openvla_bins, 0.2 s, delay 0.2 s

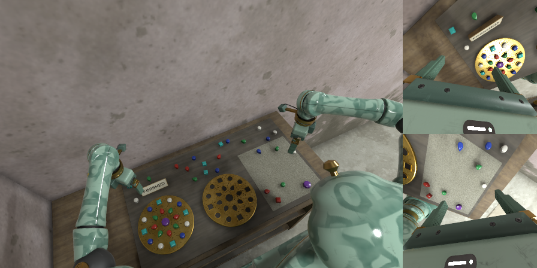R 374 22 884, 6 60 80, 43 -74 52, 110. L -278 193 815, 6 60 80, 93 25 -26, 110. Base. Camera 928, -6 -59 -80

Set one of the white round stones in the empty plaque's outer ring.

129 136 139 128 128 128 255 129 136 139 128 128 128 255 128 128 128
